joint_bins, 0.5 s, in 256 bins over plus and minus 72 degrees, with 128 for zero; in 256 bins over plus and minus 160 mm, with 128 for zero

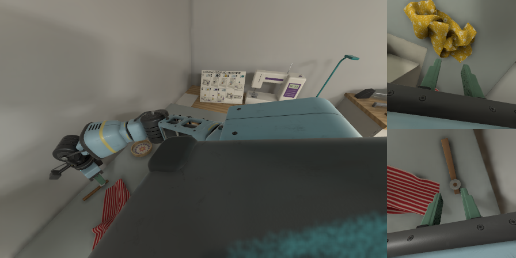R joints 92 25 -83 61 -104 82 -39, 607 -218 56, -1 -1 -100, 96 -27 -1, 34. L joints 136 59 -118 126 97 -78 -17, 391 267 216, 0 0 -100, 99 16 0, 38. Torso joints 456. Base. Head -70 40. Camera 112 -80 601, 26 -72 -65, -94 -34 0

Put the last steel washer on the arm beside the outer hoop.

127 124 128 120 128 126 125 80 128 128 128 128 128 128 128 89 128 128 128 128 128 128
